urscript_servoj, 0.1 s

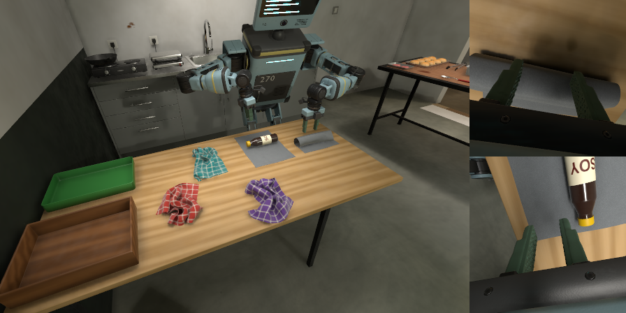R joints 97 66 -70 129 -89 90 -33, 383 -260 145, -1 14 -99, 100 8 0, 30. L joints 101 22 -86 98 -103 90 -99, 474 58 62, -1 0 -100, -9 100 0, 60. Torso joints 422. Base. Camera 1417 -605 681, -79 19 -59, 27 96 -4
servoj([1.6954, 1.1520, -1.2257, 2.2599, -1.5575, 1.5757, -0.5676]) # right
rq_move(186) # right
servoj([1.7573, 0.3805, -1.5072, 1.7033, -1.7980, 1.5725, -1.7343]) # left
rq_move(116) # left
set_torso([0.422])
set_base([0.000, 0.000, 0.0000])

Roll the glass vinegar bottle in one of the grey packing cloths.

servoj([1.7548, 0.3800, -1.5092, 1.7014, -1.8010, 1.5698, -1.7354]) # left
set_base([0.000, 0.000, 0.0003])
